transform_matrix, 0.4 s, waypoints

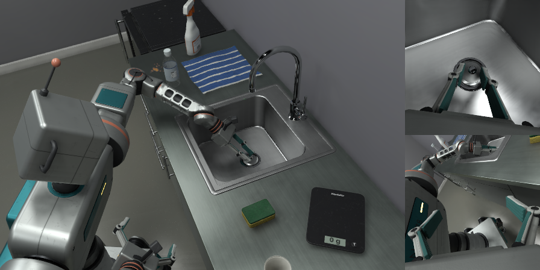R 358 -62 1037, -5 87 -48, 84 -22 -49, 144. L 616 501 771, 68 -18 -71, -26 -97 0, 38. Camera 684 -621 1994, -16 70 -69, 99 12 -11
right matrix: 0.533 0.845 -0.050 0.358 0.432 -0.221 0.874 -0.062 0.728 -0.488 -0.482 1.037; gripper: 0.144
left matrix: 0.682 -0.257 0.685 0.616 -0.180 -0.967 -0.182 0.501 0.709 0.001 -0.705 0.771; gripper: 0.038

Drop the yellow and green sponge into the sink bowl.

right matrix: 0.533 0.845 -0.050 0.358 0.432 -0.221 0.874 -0.062 0.727 -0.488 -0.483 1.037
left matrix: 0.676 -0.286 0.680 0.603 -0.200 -0.958 -0.204 0.456 0.710 0.002 -0.705 0.864
